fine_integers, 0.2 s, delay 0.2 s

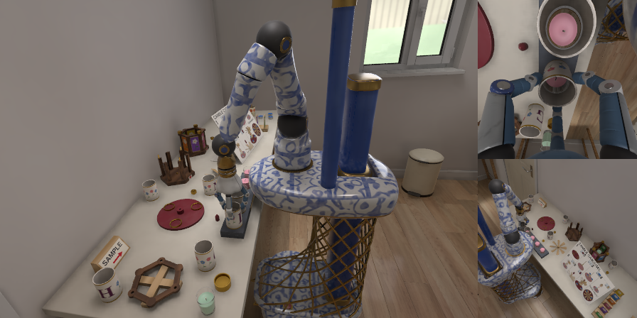R 264 221 915, -1 -2 -100, -91 41 0, 52, tips 0 -34 146, 30 17 146, -29 17 146. Base. Camera 60 932 1491, 20 -87 -46, -98 -18 -8
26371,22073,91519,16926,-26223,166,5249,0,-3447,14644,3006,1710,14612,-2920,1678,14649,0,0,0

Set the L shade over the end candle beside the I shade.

26368,22080,91458,16929,-26217,157,6658,0,-4299,14654,3794,2131,14653,-3709,2179,14679,0,-14,-1
